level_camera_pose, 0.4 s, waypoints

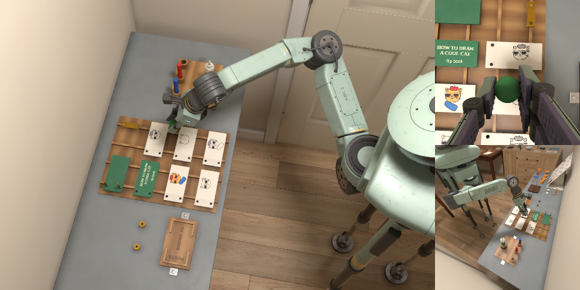R -105 1418 767, -43 90 6, 14 0 99, 23. Base. Camera 1579, 1 90 44, 100 -2 0
R474855442457590506514500599023 B500500500

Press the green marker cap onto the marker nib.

R488845473460591513529500596000
